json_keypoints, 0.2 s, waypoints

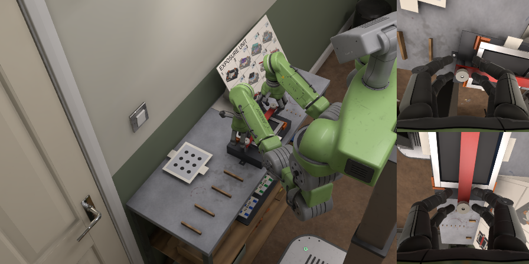R 453 -277 118, 0 -1 -100, 99 11 0, 36, tips 18 -26 146, 18 26 147, -18 26 147, -18 -25 147. L 472 -68 118, 0 0 -100, 19 -98 0, 36, tips 19 26 146, 18 -26 146, -18 -26 147, -18 26 147. Base. Camera -134 942 1562, 41 -50 -76, -82 -56 -7
{"right": {"points": [452.7, -276.6, 237.7, 425.4, -280.3, 117.6, 481.0, -274.4, 117.7], "thumb": [18.2, -26.2, 146.5], "index": [18.4, 25.7, 146.9], "middle": [-18.4, 25.8, 146.8], "ring": [-18.4, -25.4, 146.8]}, "left": {"points": [472.8, -67.5, 238.3, 477.6, -95.4, 118.4, 467.1, -40.6, 118.2], "thumb": [18.5, 25.8, 146.2], "index": [18.4, -26.0, 146.5], "middle": [-18.4, -26.1, 146.6], "ring": [-18.4, 26.2, 146.6]}, "base": [0.0, 0.0, 0.000]}

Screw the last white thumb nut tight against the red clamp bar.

{"right": {"points": [445.3, -280.6, 237.0, 422.7, -297.2, 117.0, 467.4, -264.2, 116.9], "thumb": [18.2, -26.3, 146.4], "index": [18.4, 25.8, 146.8], "middle": [-18.4, 25.8, 146.1], "ring": [-18.4, -25.4, 146.6]}, "left": {"points": [468.3, -58.9, 238.0, 486.6, -80.3, 118.0, 449.3, -38.6, 117.9], "thumb": [18.5, 25.9, 146.2], "index": [18.4, -25.7, 146.4], "middle": [-18.4, -26.0, 146.3], "ring": [-18.4, 26.0, 146.7]}}
